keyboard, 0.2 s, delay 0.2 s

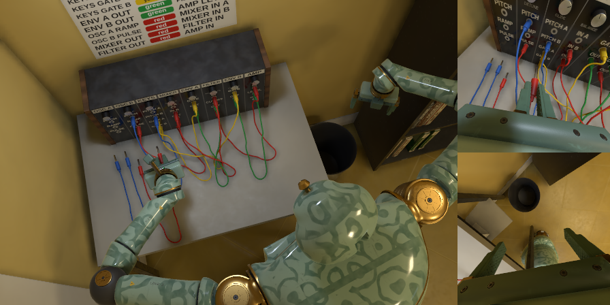R 403 1302 654, 1 100 0, 97 -1 -24, 110. L -288 1265 468, -28 65 71, 93 -1 37, 12. Base. Camera 2227, -5 93 36, 100 6 0

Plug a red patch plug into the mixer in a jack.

L> d19 r4 w30 e3 x12
